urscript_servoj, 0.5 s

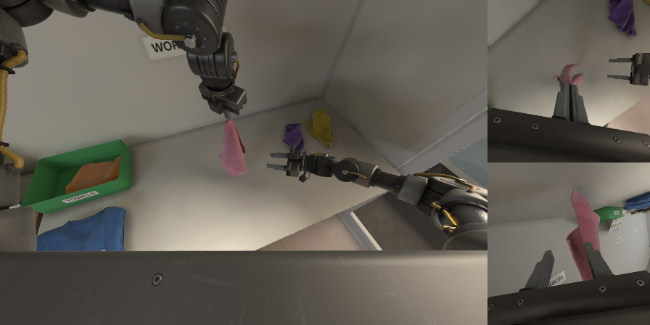R joints 45 47 -80 96 -8 16 50, 527 -122 161, 32 90 -29, -94 34 1, 51. L joints 120 9 -105 108 -71 5 -20, 526 45 411, 33 -6 -94, -48 -87 -11, 2. Torso joints 842. Base. Head 0 56. Camera 122 0 746, 56 0 -83, 0 -100 0
servoj([0.7838, 0.8275, -1.4023, 1.6748, -0.1399, 0.2728, 0.8708]) # right
rq_move(138) # right
servoj([2.1020, 0.1591, -1.8301, 1.8937, -1.2340, 0.0958, -0.3524]) # left
rq_move(250) # left
set_torso([0.842])
set_base([0.000, 0.000, 0.0000])
set_head([-0.0012, 0.9766])

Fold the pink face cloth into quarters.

servoj([0.7130, 0.7691, -1.3810, 1.6646, -0.0431, 0.2246, 0.8436]) # right
servoj([2.1265, 0.1152, -1.9081, 1.9004, -1.1833, 0.0885, -0.2341]) # left
set_base([0.000, 0.000, 0.0001])
